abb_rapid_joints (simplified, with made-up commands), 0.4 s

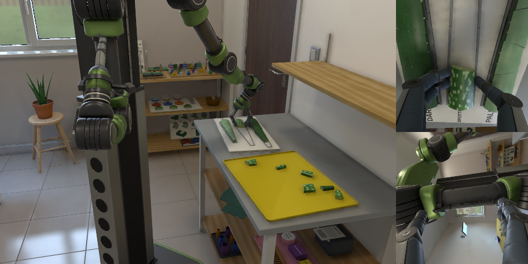R joints 54 -16 127 -2 111 1, 117 -263 1326, -57 81 14, -12 9 -99, 126, tips 0 -75 146, 12 74 147, -12 74 147. L joints 79 33 35 -27 -98 -42, 124 714 831, 0 0 -100, -83 -56 0, 41, tips 0 30 145, 12 -28 146, -12 -28 146. Torso joints 765. Base. Camera 784 -940 1530, -45 80 -39, 87 49 0
T_ROB_R: MoveAbsJ [54.3,-15.8,127.0,-1.9,110.5,0.9], v10, fine, tool0;
T_ROB_R: g_MoveTo 126.1;
T_ROB_R: Set_thumb [0.0,-74.8,145.6];
T_ROB_R: Set_index [11.5,73.6,146.7];
T_ROB_R: Set_middle [-11.5,73.6,146.7];
T_ROB_L: MoveAbsJ [79.1,33.3,35.5,-27.4,-98.4,-41.6], v10, fine, tool0;
T_ROB_L: g_MoveTo 41.4;
T_ROB_L: Set_thumb [0.0,30.2,145.4];
T_ROB_L: Set_index [11.5,-28.2,145.8];
T_ROB_L: Set_middle [-11.5,-28.4,145.9];
Set_torso [764.5];
Set_base [0.0,0.0,0.0];

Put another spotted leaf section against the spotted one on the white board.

T_ROB_R: MoveAbsJ [54.4,-15.7,126.9,-1.8,110.5,1.0], v10, fine, tool0;
T_ROB_L: MoveAbsJ [77.1,25.7,53.6,-25.2,-109.0,-40.6], v200, fine, tool0;
T_ROB_L: g_MoveTo 55.8;
T_ROB_L: Set_thumb [0.0,36.1,145.4];
T_ROB_L: Set_index [11.5,-34.8,146.5];
T_ROB_L: Set_middle [-11.5,-34.9,146.6];
